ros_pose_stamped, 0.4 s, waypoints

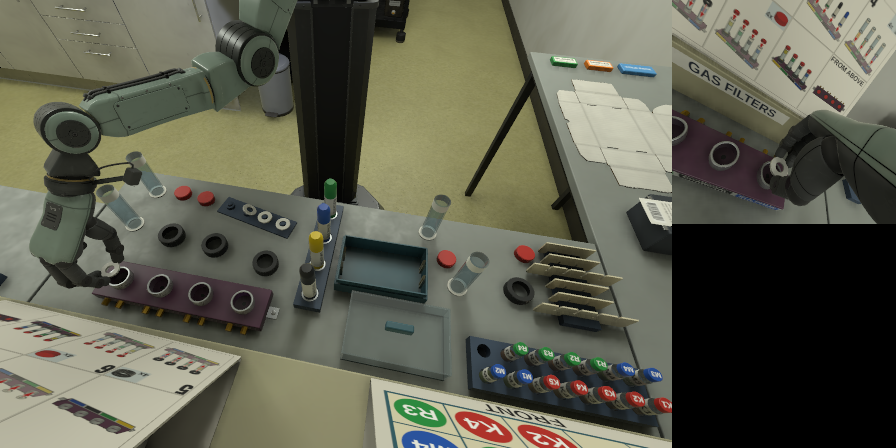R 607 -475 80, -1 0 -100, 91 -42 -1, 25, tips 19 33 148, 31 79 150, 8 75 149, -13 50 69. Base. Camera 908 -61 622, -57 5 -82, 7 100 2
pose: {position: {x: 0.6066, y: -0.4753, z: 0.0800}, orientation: {x: -0.843, y: -0.538, z: 0.001, w: 0.003}}
gripper: {position: 0.0250}
thumb: {thumb_x: 0.0194, thumb_y: 0.0331, thumb_z: 0.1483}
index: {index_x: 0.0306, index_y: 0.0792, index_z: 0.1497}
middle: {middle_x: 0.0078, middle_y: 0.0753, middle_z: 0.1491}
ring: {ring_x: -0.0132, ring_y: 0.0505, ring_z: 0.0692}
base: {forward: 0.0000, left: 0.0000, turn_left: 0.000}

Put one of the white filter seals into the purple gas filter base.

pose: {position: {x: 0.6051, y: -0.4761, z: 0.0649}, orientation: {x: -0.843, y: -0.538, z: 0.001, w: 0.002}}
gripper: {position: 0.0104}
thumb: {thumb_x: 0.0196, thumb_y: 0.0373, thumb_z: 0.1474}
index: {index_x: 0.0308, index_y: 0.0762, index_z: 0.1493}
middle: {middle_x: 0.0078, middle_y: 0.0740, middle_z: 0.1491}
ring: {ring_x: -0.0132, ring_y: 0.0505, ring_z: 0.0695}
